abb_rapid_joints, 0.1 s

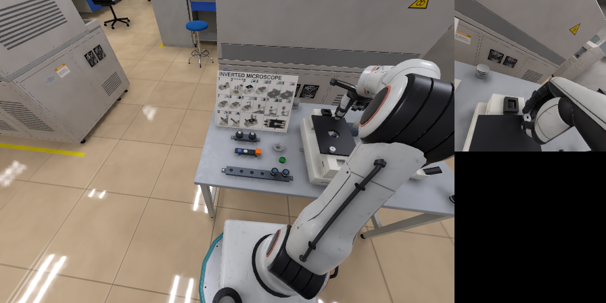R joints 29 22 92 -13 30 0, 687 -330 891, 4 -2 -100, 84 -54 5, 14, tips 21 44 176, 34 81 178, 9 79 177, -14 58 82, -30 58 75. Torso joints 377. Base. Camera 15 162 1435, 59 5 -80, 9 -100 0
MoveAbsJ [28.8,22.4,91.8,-13.0,30.4,0.2], vmax, fine, tool0;
g_MoveTo 14.2;
Set_thumb [21.4,44.5,176.1];
Set_index [33.9,80.7,178.3];
Set_middle [8.7,79.2,177.3];
Set_ring [-14.1,57.7,82.5];
Set_little [-30.5,58.2,74.8];
Set_torso [376.9];
Set_base [0.0,0.0,0.0];

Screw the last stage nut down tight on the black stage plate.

MoveAbsJ [28.2,22.4,91.8,-16.7,30.8,5.2], vmax, fine, tool0;
g_MoveTo 0.0;
Set_thumb [24.1,66.3,169.7];
Set_index [30.9,66.9,173.2];
Set_middle [8.1,69.4,172.8];
Set_ring [-14.5,58.2,81.1];
Set_little [-30.2,58.8,72.8];
Set_base [0.0,-0.1,0.0];
